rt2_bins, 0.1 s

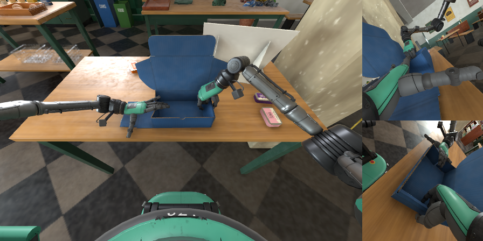R 520 -125 838, 8 -21 -97, 4 98 -21, 19, tips 15 24 124, 15 72 126, 6 44 74, -10 40 66, -21 39 59. L 478 135 785, -8 -56 -83, -11 83 -55, 96, tips 118 6 48, 16 -154 79, 3 -157 96, -17 -146 95, -36 -138 53. Base. Head 0 46. Camera 140 0 1263, 58 0 -81, 0 -100 0

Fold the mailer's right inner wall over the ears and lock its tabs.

0 128 128 128 128 128 128 204 128 128 128 128 128 128 128 128 129 128 128 128 128 128 128 128 128 128 128 128 128 0 128 128 128 128 128 128 128 128 128 128 128 127 128 128 128 128 128 128 128 128
